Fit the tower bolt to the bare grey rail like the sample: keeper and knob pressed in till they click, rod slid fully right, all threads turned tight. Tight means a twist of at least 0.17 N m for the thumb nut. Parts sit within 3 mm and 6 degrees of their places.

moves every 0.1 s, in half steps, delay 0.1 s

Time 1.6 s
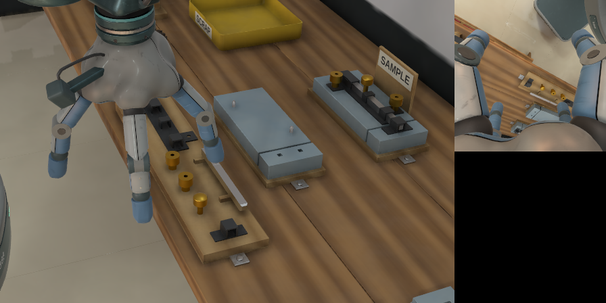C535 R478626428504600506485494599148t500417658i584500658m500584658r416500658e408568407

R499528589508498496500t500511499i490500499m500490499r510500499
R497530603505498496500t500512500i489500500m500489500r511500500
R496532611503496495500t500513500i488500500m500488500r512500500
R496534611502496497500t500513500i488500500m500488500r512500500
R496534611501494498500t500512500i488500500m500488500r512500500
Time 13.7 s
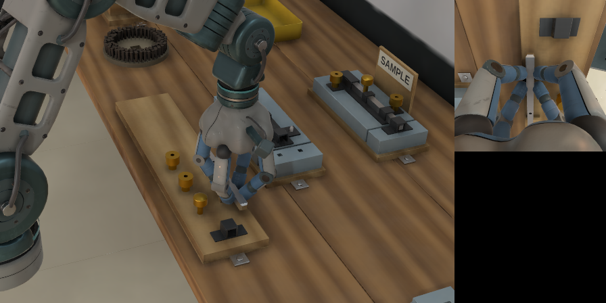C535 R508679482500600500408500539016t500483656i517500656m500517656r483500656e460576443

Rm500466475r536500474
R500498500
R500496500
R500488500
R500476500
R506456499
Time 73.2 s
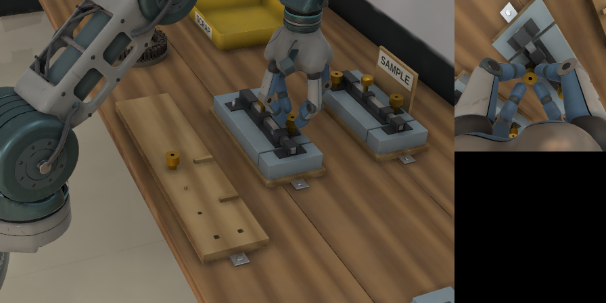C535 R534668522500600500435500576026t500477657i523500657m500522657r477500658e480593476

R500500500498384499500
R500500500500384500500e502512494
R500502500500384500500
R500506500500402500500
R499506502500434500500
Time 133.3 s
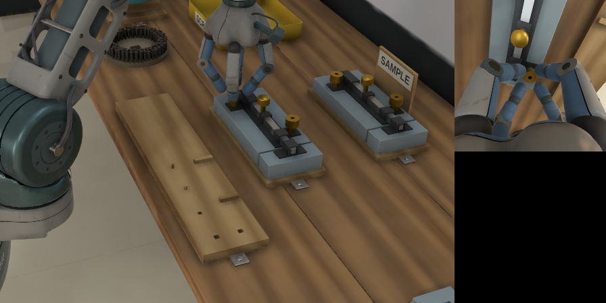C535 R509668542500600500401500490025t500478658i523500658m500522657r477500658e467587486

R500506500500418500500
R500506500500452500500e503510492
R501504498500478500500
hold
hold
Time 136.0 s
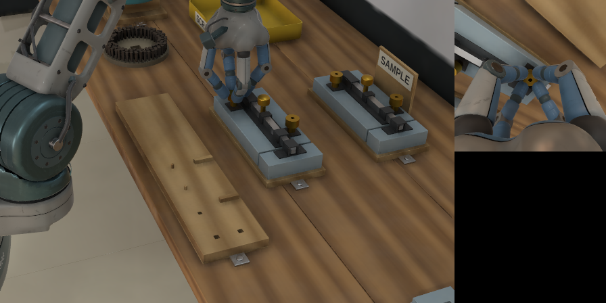C535 R510669542500600500497500600017t500482657i518500657m500518656r482500657e466585488

R500498500499610502500
R500498500500610500500e499498502
R500498500500610500500
R500498500500610500500
R500498500500612500500
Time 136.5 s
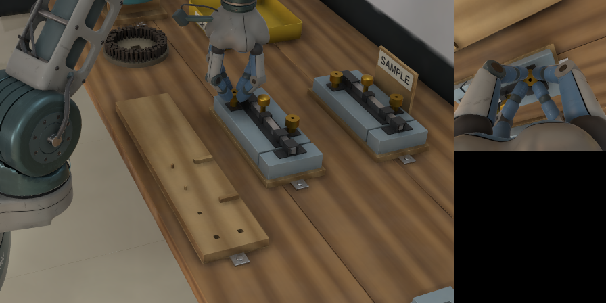C535 R509670542500600500584500555017t500482657i518500657m500518656r482500657e465584489

R500498500500610500500
R500498500500610500500
R500498500500610500500
R500498500500610500500
R500498500500610500500
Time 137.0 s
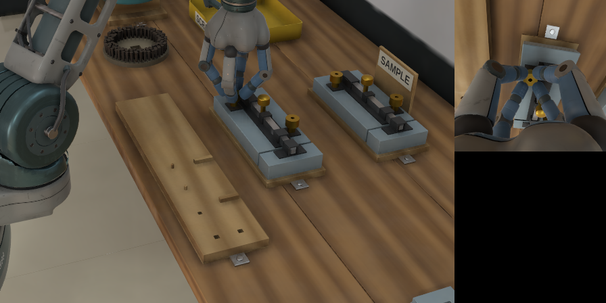C535 R509670542500600500590500457017t500482657i518500657m500518656r482500657e464582491

R500498500500610500500
R500498500500610500500
R500498500500610500500
R500498500498610499500
R500498500498610499500e495498504
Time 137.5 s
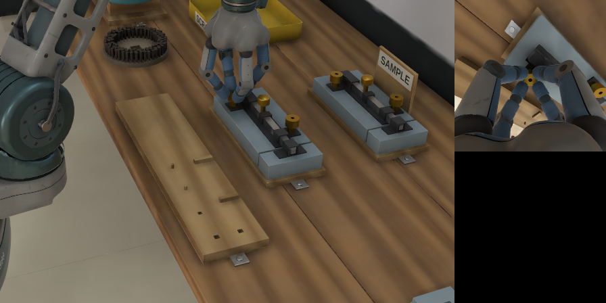C535 R509670543500600500511500401017t500482657i518500657m500518656r482500657e462581494

R500498500500604500500
R500498500500566500500
hold
Rt500505498i490500495m500491496r510500495
Ri489500494m500490495r511500494
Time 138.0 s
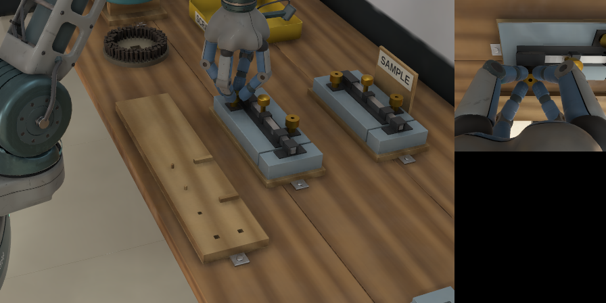C535 R509670543500600500462500407017t500482657i518500657m500518656r482500657e462581494

Rt500504499i492500496m500493497r508500496
hold
R500496500t500504498
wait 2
R498496499t500502499i496500498m500496498r504500498
Rt500500501i501500500m500500499r501500500
Rt500498500i502500500m500502500r498500500
R500496500t500497500i503500500m500503500r497500500
hold
Rm500501500r498500500
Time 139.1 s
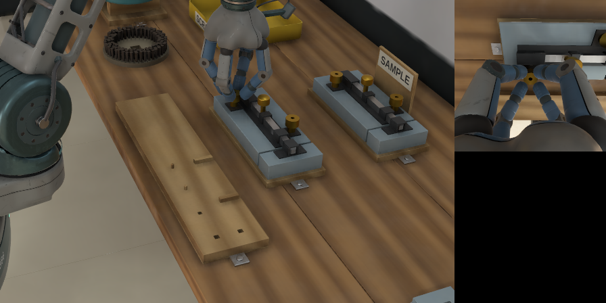C535 R509669543500600500462500407022t500479657i521500657m500521657r480500657e461581494

R498498499500476500500t500499500m500501500
R498494499500430500500m500501501r499500500
R501492498500398500500
R501494498500388500500r499500500
R500498500502386501500
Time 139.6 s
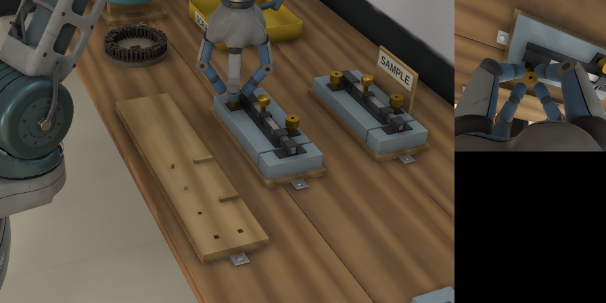C535 R509668542500600500516500401026t500478657i522500657m500522657r478500657e462581493

R499500502502386501500
R500500500500386500500
R500500500500386500500
R500500500500386500500
R501500498500386500500
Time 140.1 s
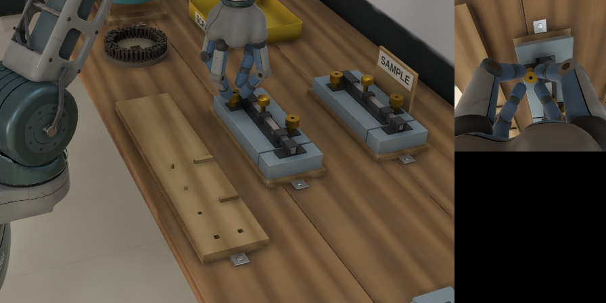C535 R509668543500600500594500465026t500478657i522500657m500523658r477500657e464582491

R500500500500386500500
R500500500500388500500
R501500498500388500500
R500500500500386500500
R500500500500386500500
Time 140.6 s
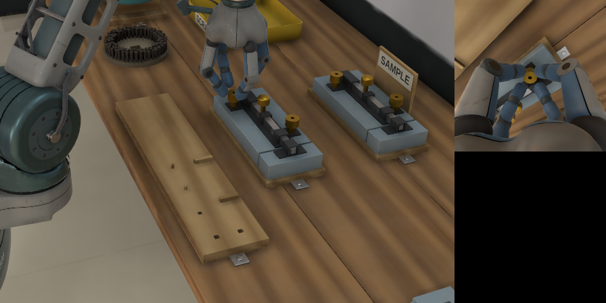C535 R509668542500600500577500564026t500478657i522500657m500523658r477500657e465583489

R500500500500386500500
R500498500500386500500
R500500500500386500500
R500500500500386500500e507512493
R500500500500388500500
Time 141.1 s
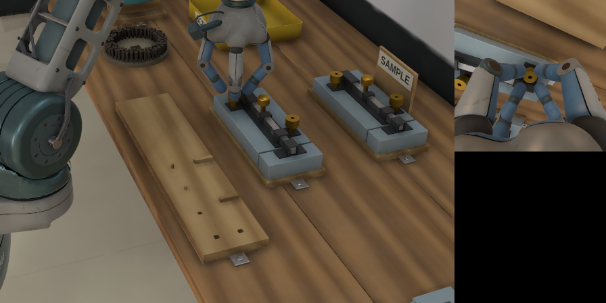C535 R509668543500600500482500598026t500478657i522500657m500523658r477500657e466585487

R498500499500388500500
R500500500500386500500
R500500500500386500500
R500500500501386498500
R500502500501386498500
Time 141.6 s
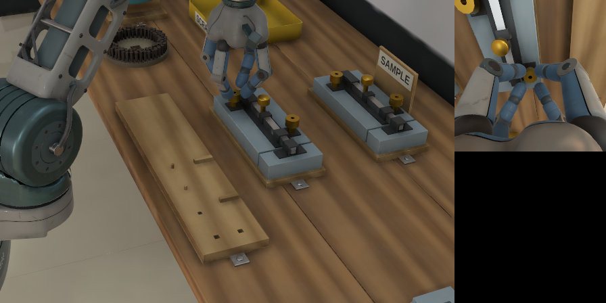C535 R509668543500600500406500533026t500478657i522500657m500523658r477500657e467587486

R500502500500386500500
R500506500500404500500
R500508500500436500500
R500506500500466500500
hold
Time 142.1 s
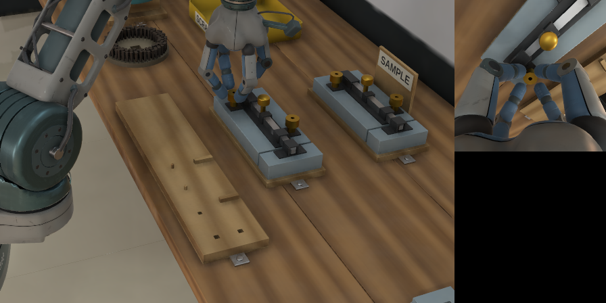C535 R509669543500600500411500453026t500478657i522500657m500523658r477500657e468588486

hold
hold
hold
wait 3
R500502500500502500500t500505500i495500500m500495500r504500500
R499502497500510500500
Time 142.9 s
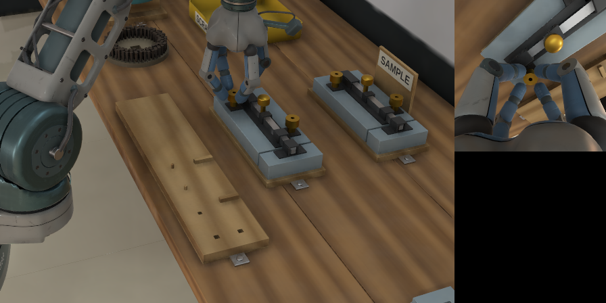C535 R509669543500600500413500452026t500478657i522500657m500523658r477500657e468588486

R499500497500546500500t500505500m500495500r504500500
R500500500500584500500t500501499i498500499m500498499r501500499
R500500500500604500500t500504497i494500496m500493496r506500496
R500500500500606500500t500507496i489500494m500488493r511500494
R500500500500606500500t500509496i487500494m500486493r512500494e500500500
